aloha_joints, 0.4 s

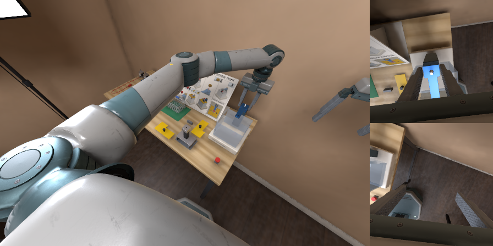R joints 82 45 -61 91 -96 113 -137, 648 -337 315, 0 0 -100, 0 -100 0, 128. L joints 87 4 -84 60 84 -93 44, 724 -20 209, 0 0 -100, -19 -98 0, 44. Torso joints 740. Base. Head 28 51. Camera 125 34 679, 55 30 -78, 47 -88 0
[1.519, 0.076, -1.474, 1.048, 1.473, -1.621, 0.775, 0.35, 1.439, 0.788, -1.073, 1.580, -1.670, 1.972, -2.394, 1.00, 0.740, 0.000, 0.000, 0.000, 0.492, 0.887]

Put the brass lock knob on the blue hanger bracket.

[1.583, 0.178, -1.454, 1.182, 1.529, -1.682, 0.883, 0.35, 1.436, 0.789, -1.080, 1.583, -1.671, 1.964, -2.392, 1.00, 0.744, 0.000, 0.000, 0.000, 0.492, 0.887]
